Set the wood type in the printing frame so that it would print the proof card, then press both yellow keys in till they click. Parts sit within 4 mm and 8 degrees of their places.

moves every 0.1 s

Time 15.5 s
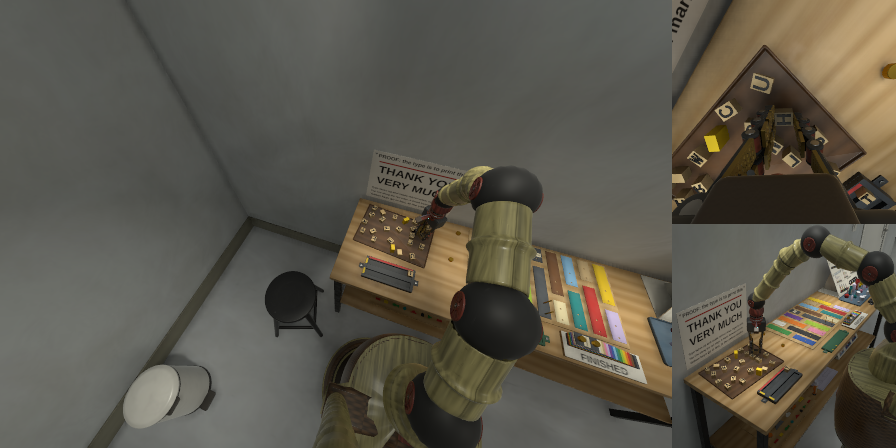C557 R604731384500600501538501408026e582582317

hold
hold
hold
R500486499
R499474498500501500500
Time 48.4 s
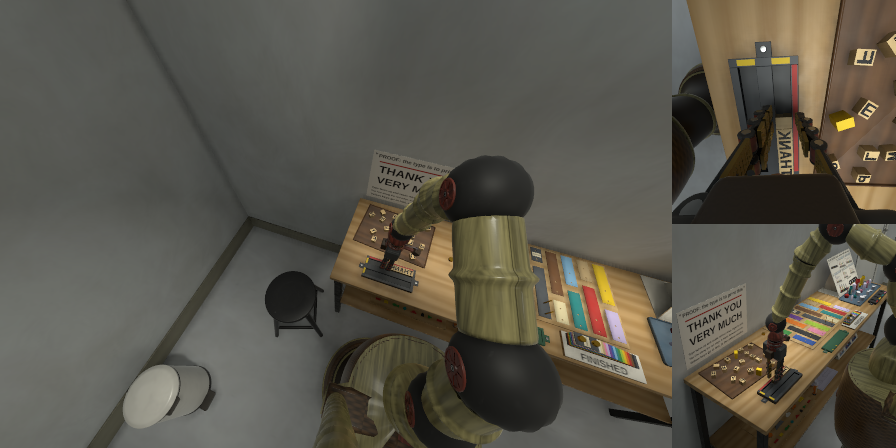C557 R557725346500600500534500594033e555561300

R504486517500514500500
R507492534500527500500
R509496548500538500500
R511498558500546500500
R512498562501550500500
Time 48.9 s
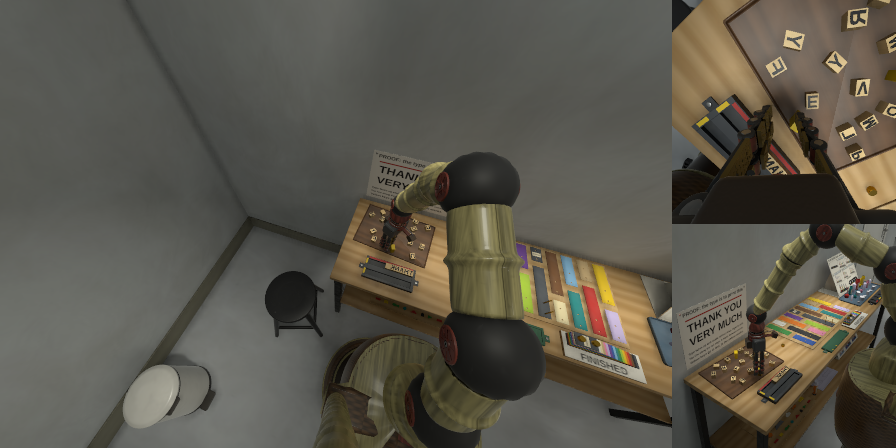C557 R561721370500600499584500554033e557566307

R511498558501547500500
R510498549502541500500
R507497534502530500500
R504497519501518500500
R502497508501508500500
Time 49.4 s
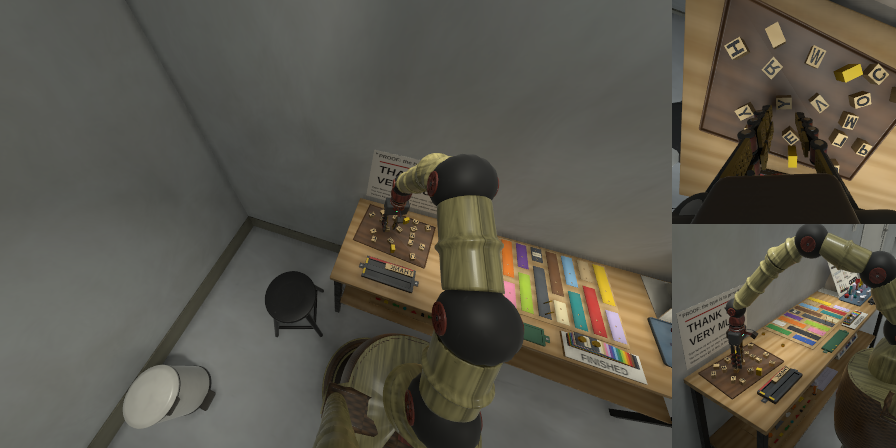C557 R564721390500600499600500499033e559575317

hold
hold
hold
R501508499
R501517499
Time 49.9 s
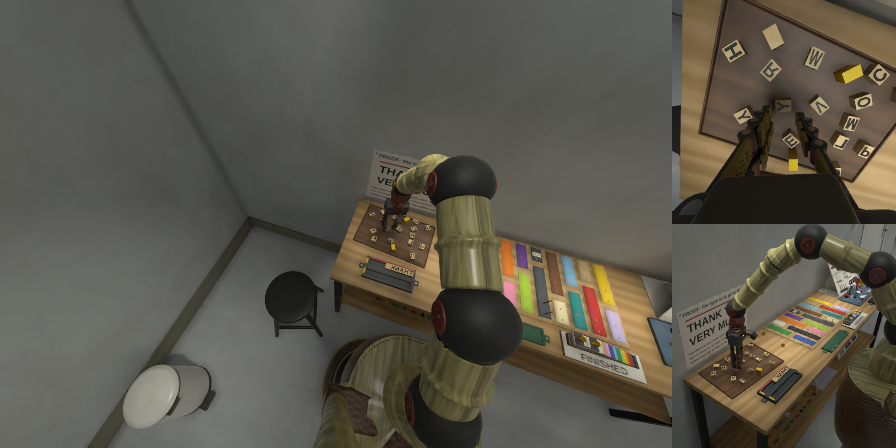C557 R565722391500600500600500499033e560576318

R501520499
R500516500501500501483
R500509499
R501503498
hold
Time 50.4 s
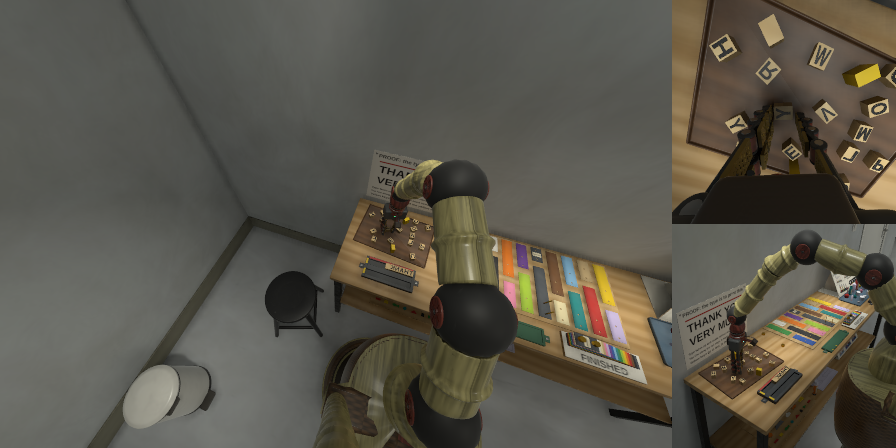C557 R565731390499600500600501499032e560581321

hold
hold
hold
hold
hold
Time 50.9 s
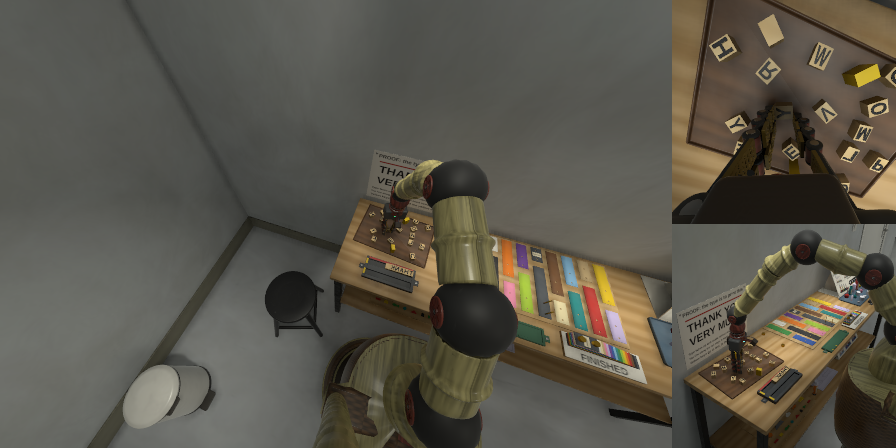C557 R565730390499600500600501499025e560582321

R500486499
R500475498500501500500
R499471494500506500500
R497477487499513500500
R494485479500524500500
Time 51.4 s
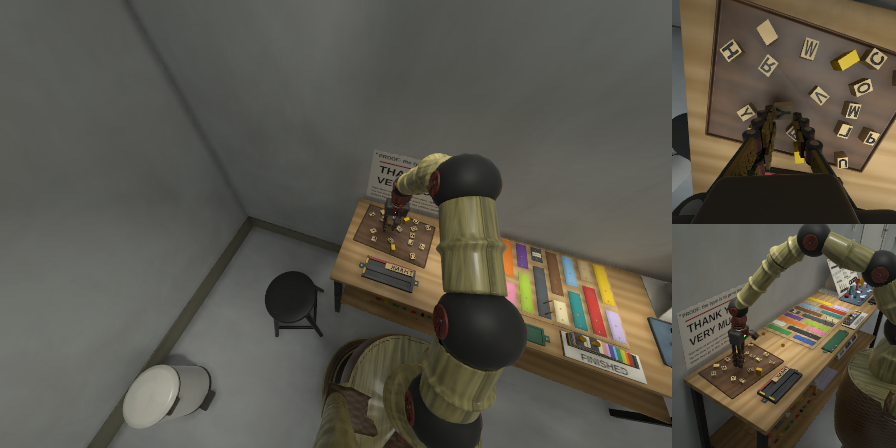C557 R564721388499600501599501489025e559574316

R491493471500535500500
R490497464499543500500
R489498461499547501500
R488498461500549501500
R488498460499549501500
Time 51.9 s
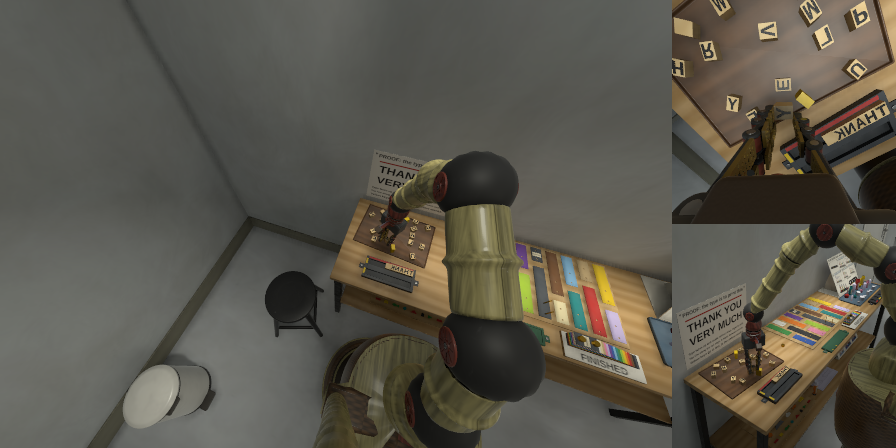C557 R557719368500600501554501416025e556565307

R488498460499549501500
R489499461499548500500
R490499464499544500500
R491499469500538500500
R494504478500527500500
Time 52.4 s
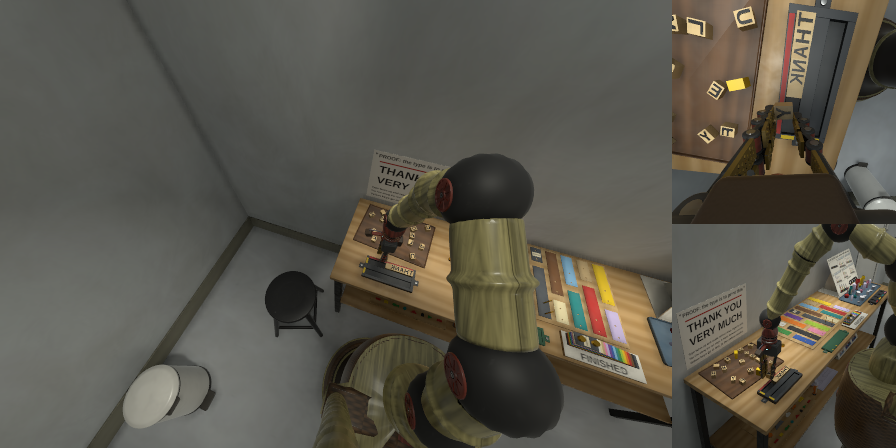C557 R552719351501600500482500402025e553559298

R497509486500517501500
R499508494499508501500
hold
R500498499500500500500
R500497498
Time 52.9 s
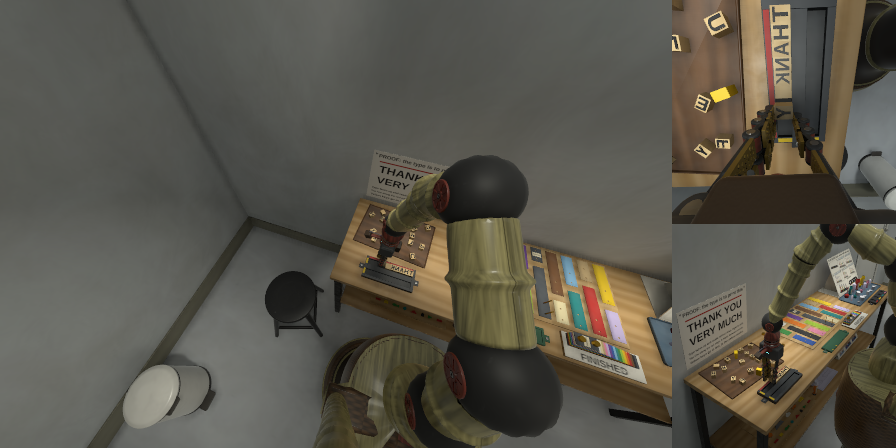C557 R551722348500600500467500406025e552560299

R500499498
R501506498
R501512499501500500500
R501512499
R501508500
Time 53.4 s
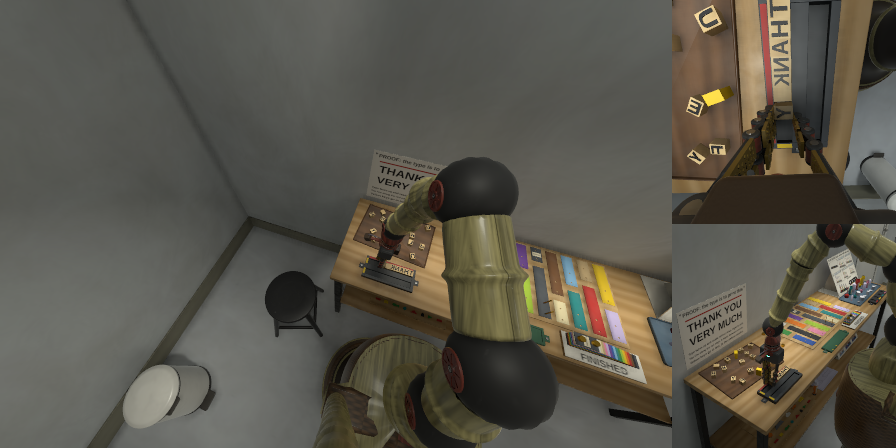C557 R551727348500600500467500406025e552563301

R502506498
R503505498
R503503498
hold
R501499498
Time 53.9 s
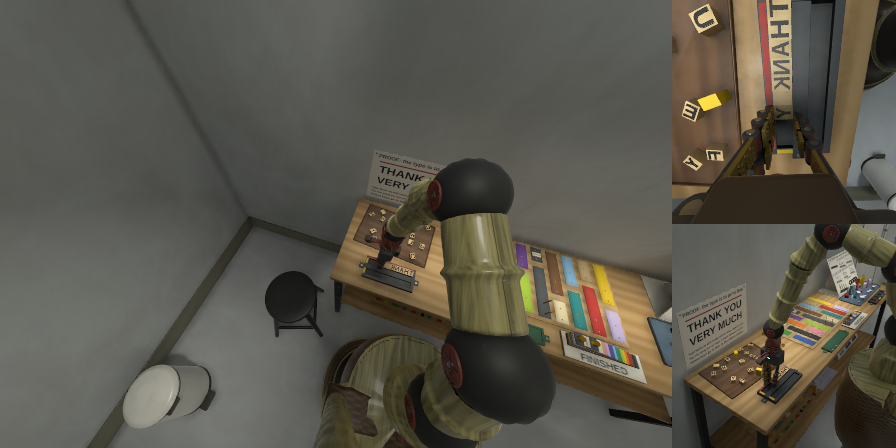C557 R552729347500600501467501406025e553565303

hold
hold
R501499498500500500510
R501499498500500500508
hold
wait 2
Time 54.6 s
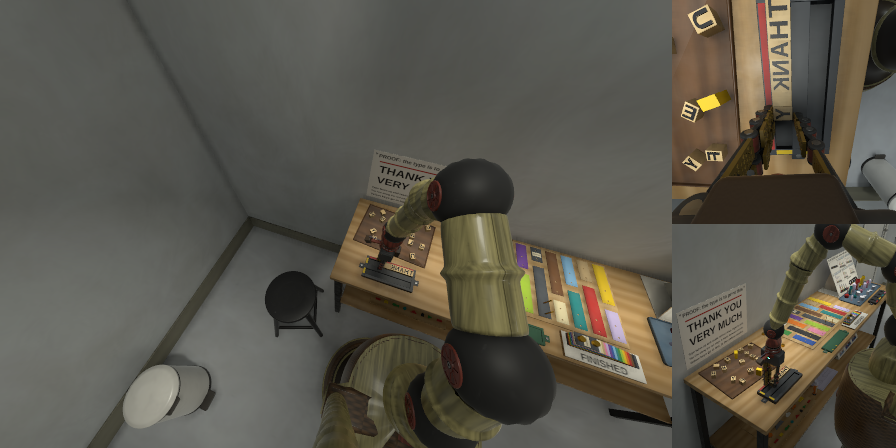C557 R552730347500600501467501406031e553565303

hold
R501492500
R500482500
R503478502500497500500
R507482505500491500500
